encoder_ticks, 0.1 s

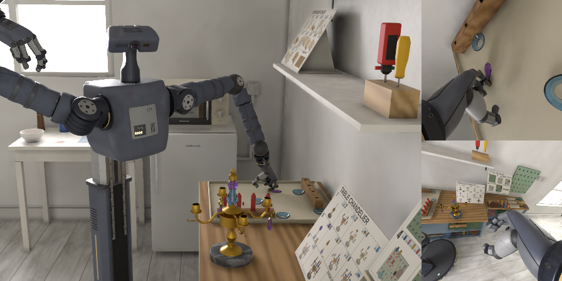R joints 45 129 -9 81 152 -104 -8, 220 -461 686, -9 33 -94, 97 26 0, 38, tips 15 21 124, 24 73 125, 7 73 125, -10 40 66, -22 39 59. L joints -4 98 -60 95 55 -32 83, 204 637 22, -40 -12 -91, -52 -79 34, 33, tips 16 -14 110, 15 -80 110, 7 -44 74, -9 -40 66, -21 -39 60. Torso joints 746. Base. Camera 1437 -1085 829, -65 71 -26, 74 67 1
2566,3520,1947,2967,3783,859,1957,38,15,21,124,24,73,125,7,73,125,-10,40,66,-22,39,59,1998,3165,1368,3124,2670,1679,2991,33,16,-14,110,15,-80,110,7,-44,74,-9,-40,66,-21,-39,60,746,0,0,2048

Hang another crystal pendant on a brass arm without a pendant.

2565,3521,1948,2967,3784,860,1958,38,15,21,124,24,73,125,7,73,125,-10,40,66,-21,39,59,2007,3159,1373,3162,2650,1638,3052,33,15,-14,110,16,-80,110,7,-44,74,-10,-40,65,-21,-39,60,745,0,0,2048
